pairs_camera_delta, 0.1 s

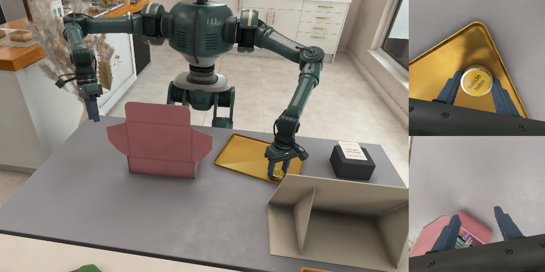R -399 -68 1039, 10 96 27, -57 -17 81, 60. L 271 135 1071, -3 83 56, -92 20 -34, 52. Base. Camera 720, 3 -83 -56

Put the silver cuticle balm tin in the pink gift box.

L: position x=-2 y=-24 z=-16 grip=-2 | base forward=+0 left=+0 turn_left=+0.0
